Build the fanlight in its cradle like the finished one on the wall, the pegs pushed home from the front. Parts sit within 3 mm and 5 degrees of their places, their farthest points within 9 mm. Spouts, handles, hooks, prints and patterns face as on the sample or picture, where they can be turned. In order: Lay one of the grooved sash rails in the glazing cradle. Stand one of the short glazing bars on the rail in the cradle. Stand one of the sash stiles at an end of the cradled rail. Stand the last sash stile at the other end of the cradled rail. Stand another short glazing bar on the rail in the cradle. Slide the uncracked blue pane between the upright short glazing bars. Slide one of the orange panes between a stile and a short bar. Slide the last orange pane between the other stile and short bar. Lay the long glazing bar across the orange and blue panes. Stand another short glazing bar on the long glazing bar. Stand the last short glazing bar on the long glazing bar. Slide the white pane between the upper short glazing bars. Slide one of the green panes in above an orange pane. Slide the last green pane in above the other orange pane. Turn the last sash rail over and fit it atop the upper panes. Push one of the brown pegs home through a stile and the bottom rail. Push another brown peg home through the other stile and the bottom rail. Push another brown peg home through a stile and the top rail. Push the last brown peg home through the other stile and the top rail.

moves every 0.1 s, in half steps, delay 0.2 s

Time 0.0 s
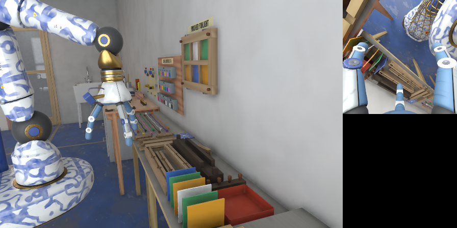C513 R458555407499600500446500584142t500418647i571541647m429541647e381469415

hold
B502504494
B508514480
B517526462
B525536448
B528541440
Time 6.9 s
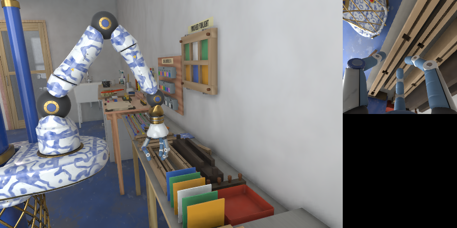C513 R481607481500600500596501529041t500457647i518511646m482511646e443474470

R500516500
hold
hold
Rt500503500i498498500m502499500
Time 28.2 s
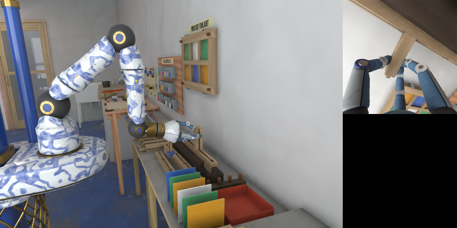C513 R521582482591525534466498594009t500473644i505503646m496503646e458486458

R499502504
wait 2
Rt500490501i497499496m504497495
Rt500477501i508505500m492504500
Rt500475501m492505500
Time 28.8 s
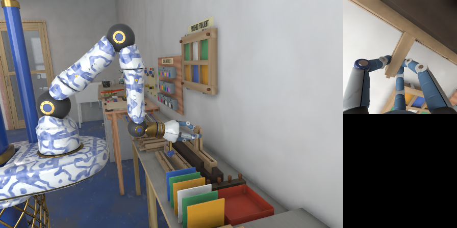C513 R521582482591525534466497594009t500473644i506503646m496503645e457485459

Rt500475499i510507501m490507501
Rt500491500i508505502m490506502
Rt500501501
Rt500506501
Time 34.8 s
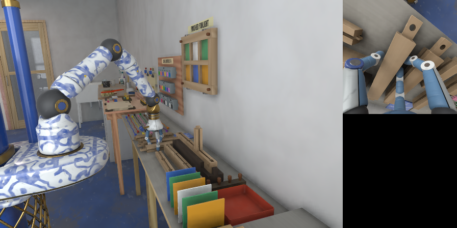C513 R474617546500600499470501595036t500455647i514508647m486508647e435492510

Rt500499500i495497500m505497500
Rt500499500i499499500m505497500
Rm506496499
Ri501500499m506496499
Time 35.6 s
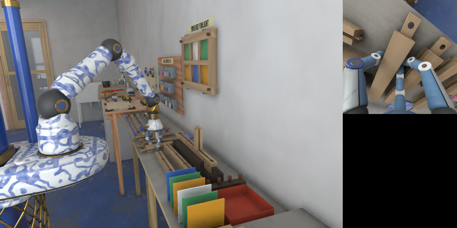C513 R474617546500600499470501595028t500454647i511506646m493505648e435492510

Ri468482469m532480466
Ri468481469m532479466
R500496500
R500482500
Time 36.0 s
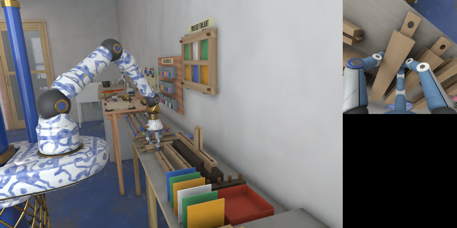C513 R474617546500600499470501595021t500458646i506504644m496505646e435492510

R498464499503500499500
R496452500509498493500
R491450501516496487500
R489464502522496481500
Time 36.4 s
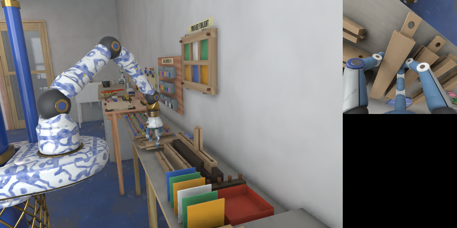C513 R473612546501600501469499595021t500458646i505504644m496505646e434489509

R489478502527496478500
R490484498529498474500
R491482495528498472500
R492476493526498471500
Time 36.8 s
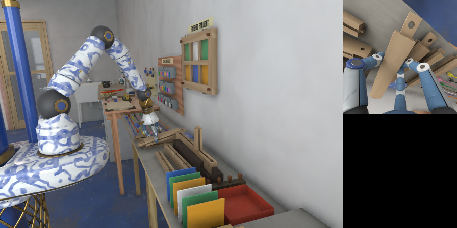C513 R472605547515597518466488593021t500458646i505504644m496505646e429479501

R495472490524500470500
R502468490522502470500
R508466490521504467500
R513464488519504466500e482490497
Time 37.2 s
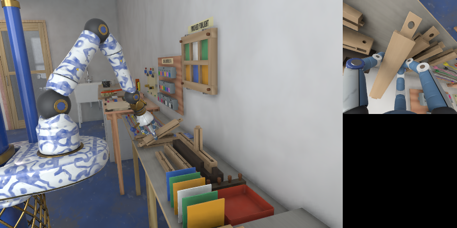C513 R471600546534587536461478590021t500458646i505504644m496505646e426473495

R514460484515504465500
R514456475513506464500
R512454473514508463500
R520454475512508462500
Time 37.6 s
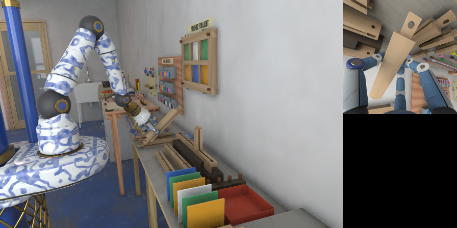C513 R474592543554571545458476588021t500458646i505504644m496505646e422471494

R528460483510510463500
R541466492507512464500
R551470500505512463500
R556474504503512463500
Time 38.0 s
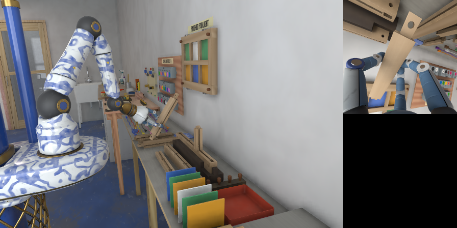C513 R480582539573550546458480588021t500458646i505504644m496505646e418471497

R557476506501512462500
R555476506501514464500
R552474504501514464500
R549474501498516465500
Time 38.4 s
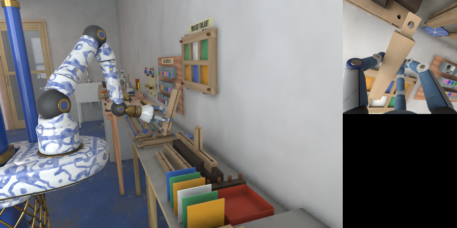C513 R494575540589525539462491592021t500458646i505504644m496505646e421480508

R542478501497514467500
R530498499499510474500
R520518499500508483500
R511518500
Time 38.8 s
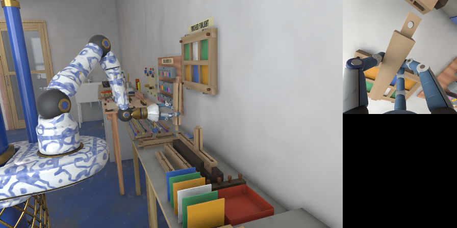C513 R503571540595504531469500595021t500458646i505504644m496505646e423489516

R502510501
hold
hold
hold
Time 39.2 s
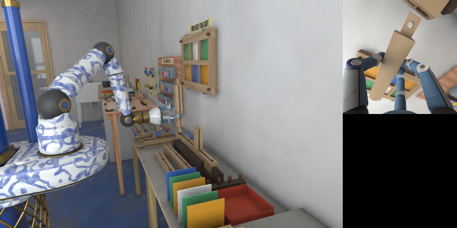C513 R504573540596500529471501596021t500458646i505504644m496505646e424494519

R500500500503500499500
R500502500506500500500
R500502500508500501500
R501500498508500501500
R503500499508500501500
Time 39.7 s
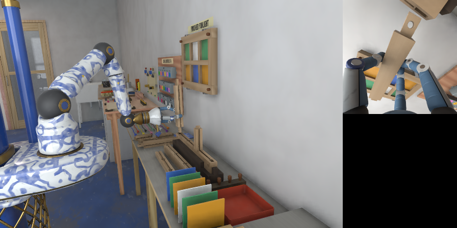C513 R504574540596500529471499596021t500458646i505504644m496505646e424495519

R502502501506500502500
R500500500504500501500
hold
hold
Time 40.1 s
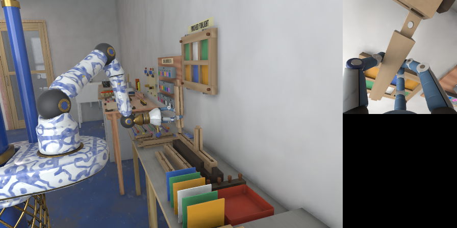C513 R504574540596499529472493596021t500458646i505504644m496505646e425495519

hold
R500506500
R499512502
R499516502
R500516500
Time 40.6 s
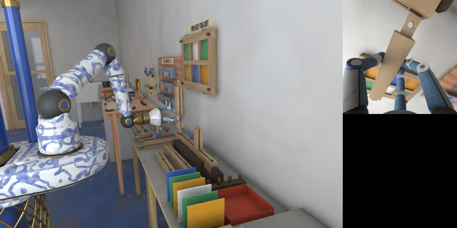C513 R504575540596499528472492596021t500458646i505504644m496505646e426496520

R500516500
R500516500
R500512500
hold
